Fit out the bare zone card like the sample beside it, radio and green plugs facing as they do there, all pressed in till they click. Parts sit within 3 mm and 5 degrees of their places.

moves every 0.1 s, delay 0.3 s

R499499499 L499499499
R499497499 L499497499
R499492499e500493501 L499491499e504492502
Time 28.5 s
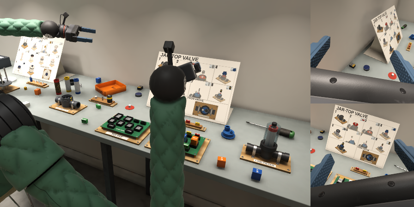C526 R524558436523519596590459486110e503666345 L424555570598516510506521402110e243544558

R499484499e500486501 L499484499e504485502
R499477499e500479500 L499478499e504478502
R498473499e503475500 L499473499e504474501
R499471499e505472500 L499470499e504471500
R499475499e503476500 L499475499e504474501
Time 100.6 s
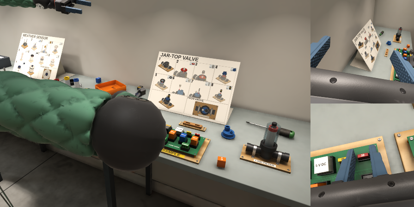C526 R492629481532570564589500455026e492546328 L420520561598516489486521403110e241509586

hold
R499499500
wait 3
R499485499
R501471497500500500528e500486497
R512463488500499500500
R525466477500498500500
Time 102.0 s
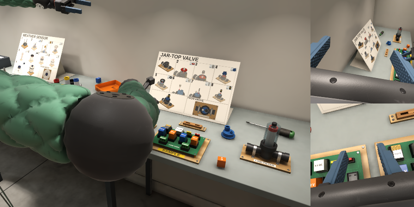C526 R506614469531570565591500458054e486539312 L420520561598516489486521403110e241509586

R543500462500498500500e487500480
R543501462500497500500e488501483
R543502461e491502485
R542502462500498499500e493502489
R543502462500497499500e495502492
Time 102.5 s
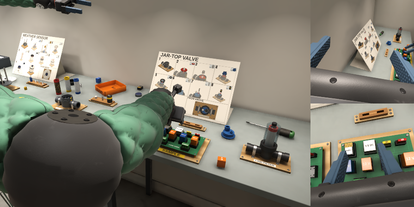C526 R528615450527570567593500462054e477538298 L420520561598516489486521403110e241509586

R543502463e497502495
R541502463500498500500e499502498
R539502465500498500500e501501501
R536501468500497500500e503501504
R528500474e504500505
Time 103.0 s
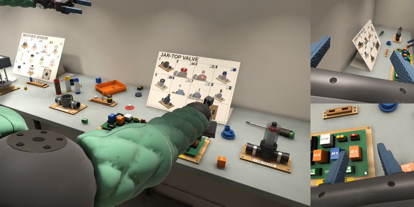C526 R551617430524569568594500466054e473540291 L420520561598516489486521403110e241509586

R518500482500499499500
R509499491
hold
hold
hold
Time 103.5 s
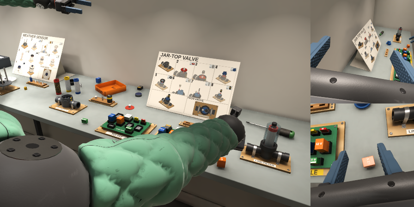C526 R564618419522569569595500469054e472540290 L420520561598516489486521403110e241509586

R499498500
R499501500
R498519500499497500500
R498537500499495500500
R498539501
R499527500500498500500
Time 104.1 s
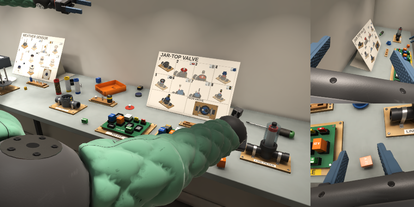C526 R565619419523569569595500469054e473540291 L420520561598516489486521403110e241509586

R498510500
R498501499
hold
hold
hold
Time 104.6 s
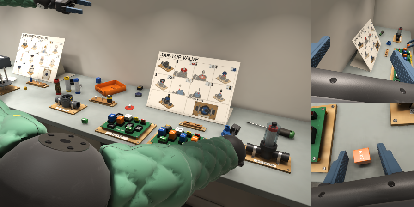C526 R565634419519570569597500474054e476542295 L421520561598516489486521403110e241509586

hold
R499498501
R498497501
R498497501
hold
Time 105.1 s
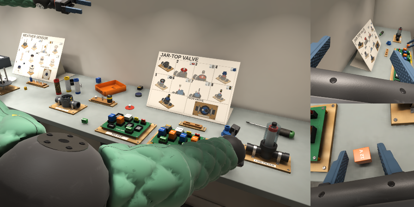C526 R564634419519570569597500474054e476542295 L420520561598516489486521403110e241509586

hold
hold
R498498500500500500460
R498498500500500500460
R498498500500500500460
R499497500500500500472
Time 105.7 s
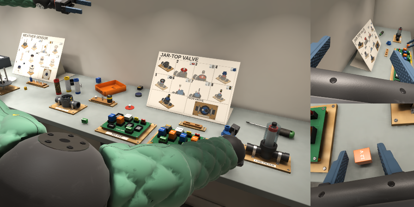C526 R564634419519570569597500474050e476542296 L420520561598516489486521403110e241509586

hold
hold
R498491500
R498478500
R495468502500504500500
R489466507500510500500
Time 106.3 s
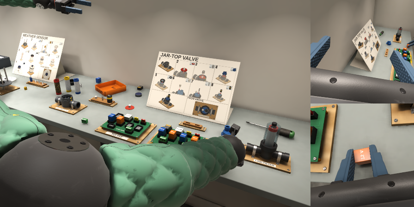C526 R564633419519570569597500474027e476542295 L420520561598516489486521403110e241509586

R483471511500514500500
R481478514500516499500
R479485515500516500500
R478489516500515500500
R477490516500516500500
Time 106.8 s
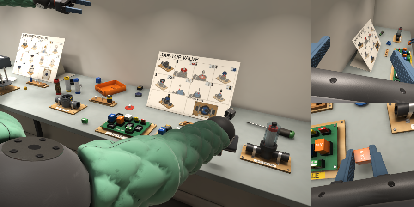C526 R559619423531570565591500458027e472540290 L420520561598516489486521403110e241509586

R475491517500517500500
R472492518500518500500
R470493520500519500500
R470494520500520500500
R470494520500521500500
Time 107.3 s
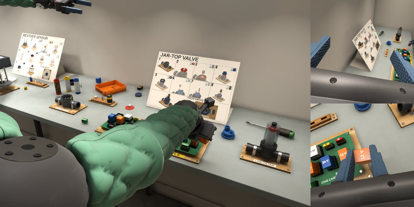C526 R547615431547570553575500434027e472540291 L420520561598516489486521403110e241509586

R470495520500521500500
R469495520500520499500
R469496519500519499500
R468496518500519500500
R468496519500520500500
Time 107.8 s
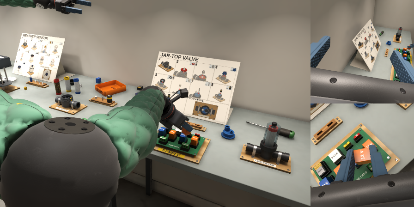C526 R532614441563570533547500412027e480540302 L420520561598516489486521403110e241509586

R468496519500520500500
R468497519500520500500e524498556
R468497518500519500500e522495558
R468497518500520500500
R467498518500520501500
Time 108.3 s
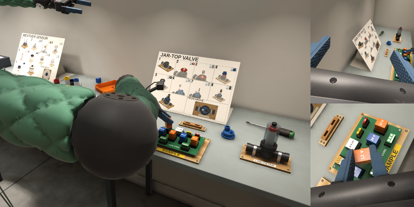C526 R516613451571570510514500401027e491541324 L420520561598516489486521403110e241509586

R466499519500520501500
R467501518499520500500
R467503518499520500500e509503564
R469507517500518500500e507490562
R473512515500517500500e504484559
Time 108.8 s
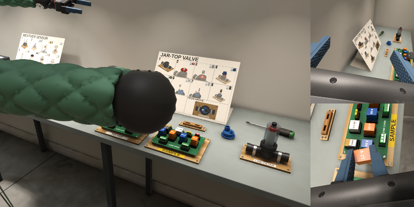C526 R500612461570570485479500402027e498543352 L420520561598516489486521403110e241509586

R479518510500513500500e500490547
R489520504500507500500e500499530
R497519499
R501510498
hold
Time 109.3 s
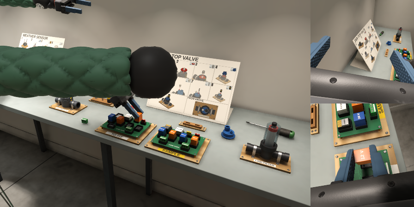C526 R488620467565569467455500411027e500538376 L420520561598516489486521403110e241509586

hold
hold
hold
hold
R501499497
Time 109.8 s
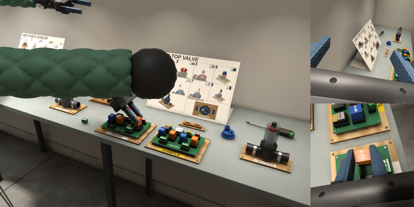C526 R488623467564569468455500411027e500539377 L420520561598516489486521403110e241509586

hold
hold
hold
hold
R500504499
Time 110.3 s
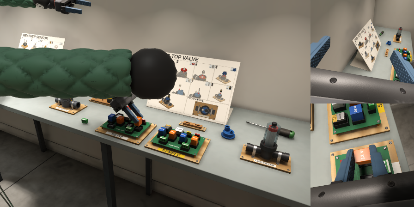C526 R488623467564569468455500411027e500539376 L420520561598516489486521403110e241509586

R500508499
R501510499501500500500
R501508499
R501510498501500501500
R502513497
R503515497
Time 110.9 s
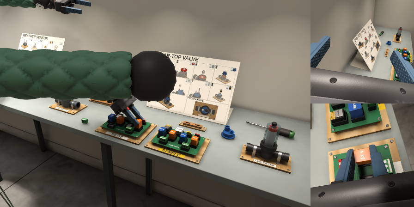C526 R489626467564569468455500411027e500541377 L420520561598516489486521403110e241509586

R504518497
R504516497
R503515497501500502500
R502508497501500502500e500501501
R500502498
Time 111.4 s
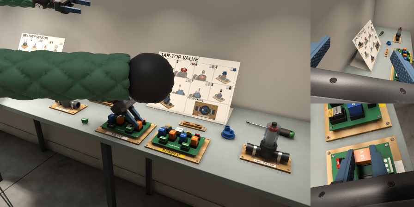C526 R489628467565569468455500411027e500543377 L419520561598515489486521403110e241509586

R500501498
hold
R500500498500500501500
hold
hold
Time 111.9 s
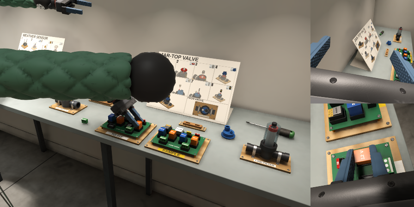C526 R489628467564569468455500411027e500542377 L421521561598516489486521403110e241509586

R500500499500500501510
R500500499500500501508
hold
hold
R499499498500500500500
R499499498
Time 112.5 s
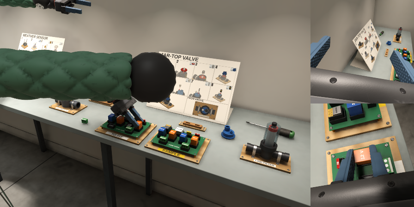C526 R489628467564570468455500411035e500542377 L420520561598516489486521403110e241509586

hold
hold
R500487499 L500504506500496501460
R500473499500499500540 L499510516499492503460
R501459500500495499540 L498516525499487505460
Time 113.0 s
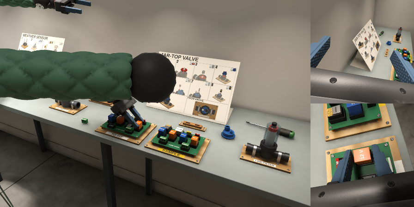C526 R489628467564570468455500411035e500542377 L420520561598516489486521403110e241509586

R501452501500491499540e500473490 L497517530498485506460
R502447502500488499540e498470490 L497520533498483506474
R503446504500486498525e498470487 L497520534498483506500
R505448505499486498500e498474485 L497521533497483505500
R508447507499486498500e497474487 L498519533497483505500
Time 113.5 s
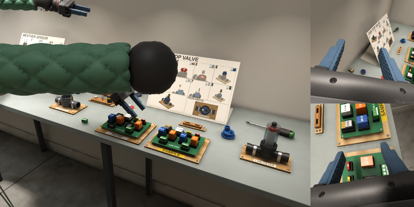C526 R489609468568569475465500406083e500531372 L419528574597524510505518402054e241517588

R510449509500486499500e496476486 L497522533497482506500
R512451512500486499500e496478487 L497520532497483505500
R516453516500485498500e496481489 L497523529496483505500
R520457520500486498500e496483495 L496525527496483505500
R523463523500487498500 L496527525496482504500
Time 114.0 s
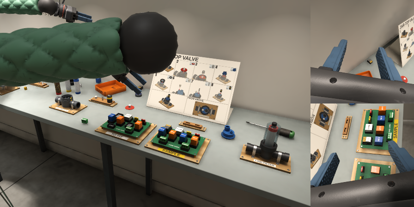C526 R493583473574567492490500401090e498517362 L418540592587534536533514407054e244520589

R523468523500488498500 L496530523495482504500
R519476519501490498500 L496532520495482504500
R513481513501492499500 L496532518495482504500
R506490506 L495533515495483503500
L495533513494483503500e529505505
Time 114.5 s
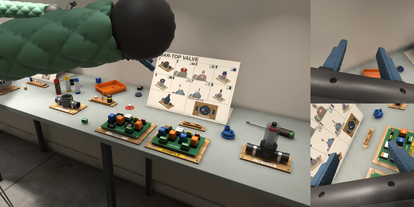C526 R504565484576565509512500401090e496511358 L416555605570544557559510420054e252523592

L495534512494482503500
L496535510494482502500
L496536508494483502500
L496535507494483502500
L495536505494482502500
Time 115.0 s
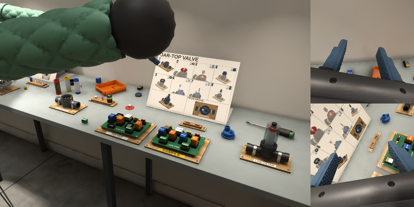C526 R506563486575565512515500401090e496510358 L414573613548553570580506441054e263527594

L495536504494482501500
L495536503494482500500e531515502
L496535502494482500500e532515501
Re501499505 L496536501494482500500e531517500
L496537500494483500500e528519500
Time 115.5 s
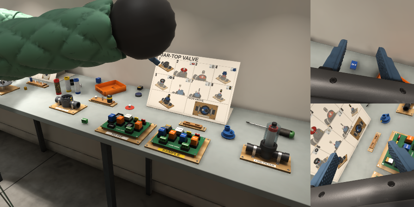C526 R506563486575565512515500401090e496510358 L412592616524562575595503468054e276534596

L496536500495486499500
L497537499496488499500
L498531499
L499523499
R499498499 L498513499500500500500
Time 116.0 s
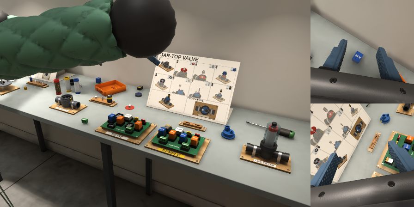C526 R506563486575565512515500401090e496510358 L410612617504569572600500494054e286542596

L499503499
hold
hold
hold
hold
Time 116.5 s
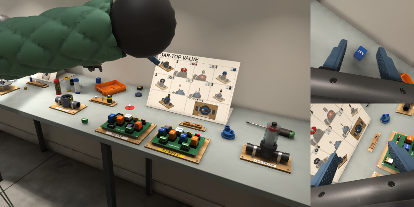C526 R506563486575565512515500401090e496509358 L410619616503569572600500496054e288546595

L499498500
R498498500 L498497499
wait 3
R499499499 L500485500500500500494
L500471500
Re501502507 L500456499500504500500e497481501
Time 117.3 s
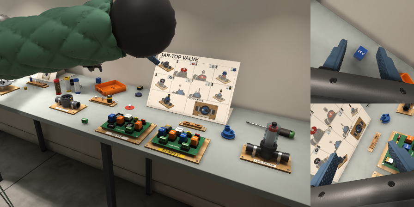C526 R506563486575565512515500401090e496509358 L410618616503569572600500496054e287546595

L500449499500508500500e492479501
Re501500506 L500443500500510500500e488477500
L500451501500510500500e488482500
L501484503500511500500e491496500
L502519506500511500500e496509500
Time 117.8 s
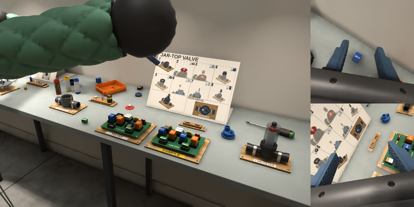C526 R506563486575565512515500401090e496509358 L410597617509569571599500487048e282536596

L502545505500511500500
L501552504500511500500
L500552503500511500500
L500552502500511500500
L500551500500511500500e504523499
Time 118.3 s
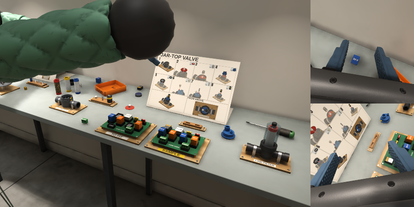C526 R506563486575565512515500401090e496510358 L412606619522570568595500469048e276539596

L501544499500509499500e505518499
L500535499
L500527499
L501511499
hold
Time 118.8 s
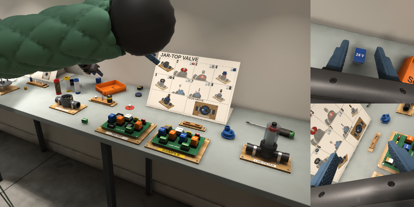C526 R505563486575565512515500401090e496509358 L412631620533570564589500454048e275549595

hold
hold
hold
hold
L499499500500500500460
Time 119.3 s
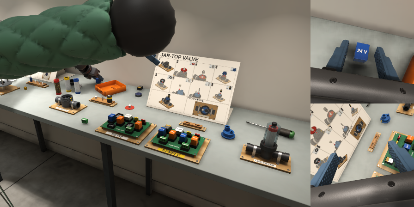C526 R506563486575565512515500401090e496509358 L412634620533569564589500454048e276550595

L499499499500500500460
L499498499500500500460
L499498499500500500460
L499498499500500500477
hold
L500490499
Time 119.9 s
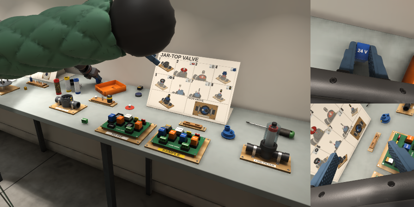C526 R506563486575565512515500401090e496509358 L412634620533570564589500454020e275550595

L500477499
L504465491
L509462476
L516464461e524488501
L521474451
L523483447
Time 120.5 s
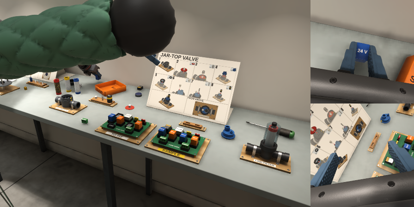C526 R506563486575565512515500401090e496509358 L413625618533570564589500454020e275546595

L524489446
L523492446
L523494444e548502495
L523494445
L524493445
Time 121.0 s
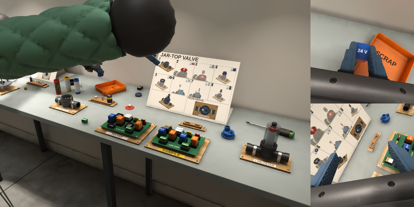C526 R506563486575565512515500401090e496509358 L424615593533570564589500454020e291544595

L523495445
L523495446
L523495445e554505484
L522495446e552503483
L522494446500500500500
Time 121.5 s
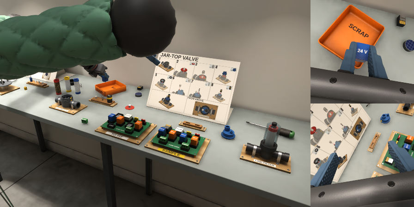C526 R506563486575565512515500401090e496509358 L437612565533570564589500454020e315546591

L522495446
L523494446
L522494446
L522495446
L522495445
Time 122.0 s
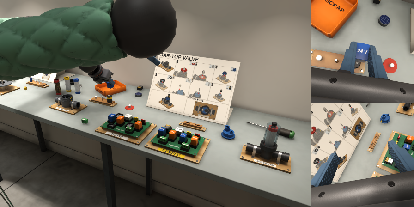C526 R506563486575565512515500401090e496509358 L449610537532570564589500455020e340547581

L523495446
L523494445
L522496446e547500461
L522498446e546485460
L522500445e549475453
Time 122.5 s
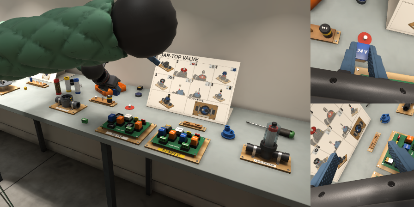C526 R506563486575565512515500401090e496509358 L462608509532570564589500455020e365551566

L522505446e545480452
L519515453e537499456
L514527465e526516466
L507530481
L501528492
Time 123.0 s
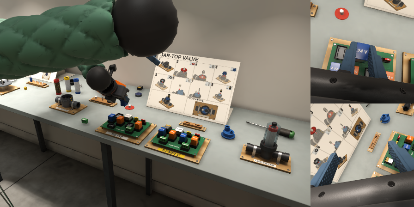C526 R506563486575565512515500401090e496509359 L474610481532569564589500455020e387542544

L499519498
L498507500
hold
hold
L499499500500499500500
